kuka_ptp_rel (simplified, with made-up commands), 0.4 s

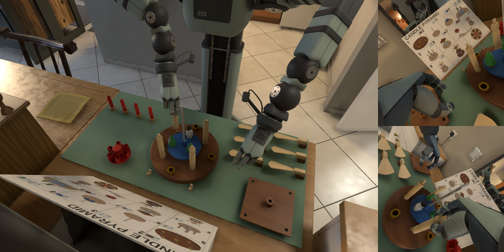R joints 113 18 64 108 46 20 -33, 513 5 145, 7 0 -100, 87 49 6, 7, tips 13 28 104, 20 50 105, 5 46 105, -8 34 50. L joints 124 35 19 96 3 1 -33, 593 238 110, 2 -24 -97, -99 12 -5, 31, tips 12 -18 104, 20 -61 105, 5 -61 106, -8 -34 55. Torso joints 729. Base. Camera 968 244 646, -61 -25 -75, -36 93 -2

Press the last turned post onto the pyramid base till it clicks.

R: PTP_REL {A1 -0.98, A2 -0.80, A3 -0.50, A4 -0.58, A5 -1.05, A6 0.71, A7 -0.53}
R: GRIP(0.0)
R: SET_thumb({thumb_x 0.0, thumb_y 0.9, thumb_z -0.9})
R: SET_ring({ring_x 0.0, ring_y 0.0, ring_z -1.0})
L: PTP_REL {A1 -15.30, A2 4.05, A3 3.75, A4 -27.89, A5 -9.44, A6 -20.87, A7 3.88}
L: GRIP(33.4)
L: SET_thumb({thumb_x -0.1, thumb_y 1.0, thumb_z 0.0})
L: SET_index({index_x 0.0, index_y -1.0, index_z 0.0})
L: SET_middle({middle_x 0.0, middle_y -1.3, middle_z 0.1})
